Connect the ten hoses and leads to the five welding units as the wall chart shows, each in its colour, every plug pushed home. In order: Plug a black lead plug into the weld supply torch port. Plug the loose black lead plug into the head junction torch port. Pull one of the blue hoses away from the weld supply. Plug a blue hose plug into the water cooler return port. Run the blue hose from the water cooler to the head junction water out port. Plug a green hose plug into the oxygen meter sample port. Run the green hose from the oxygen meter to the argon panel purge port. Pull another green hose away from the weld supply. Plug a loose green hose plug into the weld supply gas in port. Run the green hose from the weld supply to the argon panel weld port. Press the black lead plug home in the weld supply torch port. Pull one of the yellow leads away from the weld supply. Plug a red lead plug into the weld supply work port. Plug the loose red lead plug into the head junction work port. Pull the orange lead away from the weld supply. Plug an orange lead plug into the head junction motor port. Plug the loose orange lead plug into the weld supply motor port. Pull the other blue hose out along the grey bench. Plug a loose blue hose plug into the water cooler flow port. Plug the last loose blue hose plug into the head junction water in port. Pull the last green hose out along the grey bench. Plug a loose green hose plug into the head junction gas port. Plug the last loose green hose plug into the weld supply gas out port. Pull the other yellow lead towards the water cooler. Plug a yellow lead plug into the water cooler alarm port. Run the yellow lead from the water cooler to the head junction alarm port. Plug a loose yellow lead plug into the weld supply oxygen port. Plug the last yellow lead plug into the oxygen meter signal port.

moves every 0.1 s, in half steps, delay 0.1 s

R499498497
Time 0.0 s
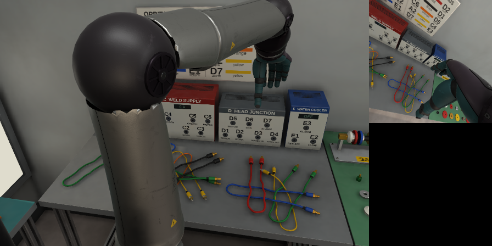C532 R545586415500600500537500593096t515488623i521606624m504606625r487607622l472604602e485529317

Rm500498500
Ri498500500m500481499r500489501l500498501
R501500498i496500500m500456485r500458494l502476507
Ri495500500m502446462r502437467l506446496
Rm502460457r503451448l507440468
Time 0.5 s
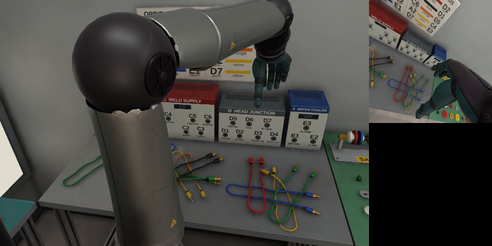C532 R545586415500600500537500593091t515488623i519605624m504582622r487588622l472597606e485529317

Ri498500500m502484470l505463455
Rl501490466
Rm500499494
Rm500500496r500500498l500502495
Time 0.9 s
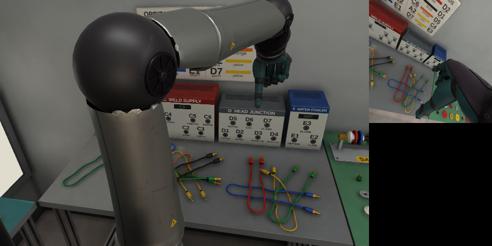C532 R545586415500600500537500593072t515488623i515605624m506544579r490540571l479538566e485529317

Rr500501496l501501497 B504503503
B513509509
Rr500500498 B524518517
Rr500500499 B534527525
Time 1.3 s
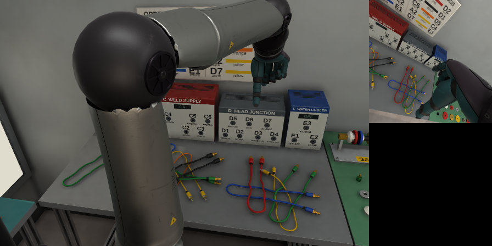C532 R543586417500600500536500593072t515488623i515606624m506544575r490540567l479539560e484529320

B542533530
B545535532
B544534532
B539530529
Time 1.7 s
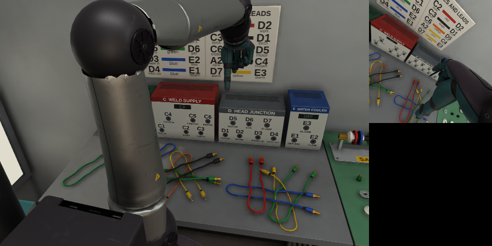C532 R526586445500600500528500596072t515488623i515606624m506544575r490540566l479539560e476529341

B532524524
B522517516
B510508508
hold
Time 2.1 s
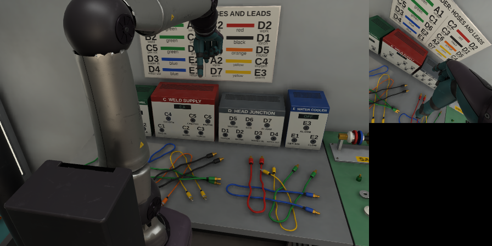C532 R510587466500600500521500598072t515488623i515606624m506544575r490540566l479539560e468529358

hold
hold
hold
R499500502
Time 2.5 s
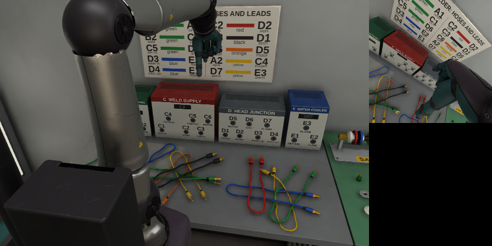C532 R510586465500600500521500598072t515488623i515606624m506544575r490540566l479539560e468529359

hold
hold
R501530498t500509502i500492502
R501566498t500512501i500489501
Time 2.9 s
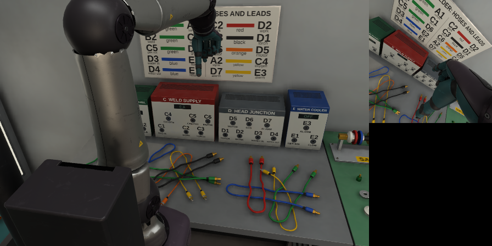C532 R510586466500600500521500598071t515488623i515605624m506544575r490540566l479539560e468529359

R499614497t500513501i500487501
R499646497t500509497i500488493
R499670497t500509492i500488487
R499678497499508504500t500512484i500489484
